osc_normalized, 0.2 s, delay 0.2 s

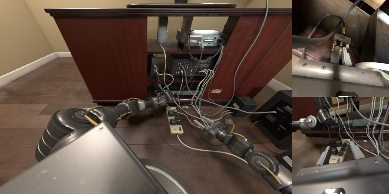R 613 73 97, 32 92 -24, 94 -33 0, 60. L 719 479 18, 45 68 -58, 88 -46 14, 10. Head 45 41. Camera 110 59 616, 53 53 -66, 70 -71 0

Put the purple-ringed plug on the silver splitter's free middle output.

[0.000, 0.000, 0.000, 0.000, 0.000, 0.000, -0.08, 0.000, 0.000, 0.000, 0.000, 0.000, 0.000, 0.99, 0.000, 0.000]
